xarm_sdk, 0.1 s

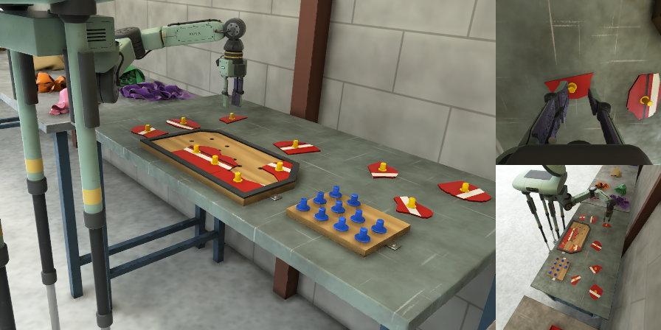R 717 -64 72, -1 0 -100, -98 20 1, 34. Base. Camera -447 -1044 446, 74 56 -37, 62 -78 6
arm.set_servo_cartesian([717.4, -63.7, 71.8, 179.5, -0.3, -101.3])
arm.set_gripper_position(243)
base.move(0.0, 0.0, 0.0)

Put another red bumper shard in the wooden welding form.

arm.set_servo_cartesian([731.5, -57.7, 54.8, 179.8, 0.3, -100.8])
base.move(0.0, -0.1, 0.0)
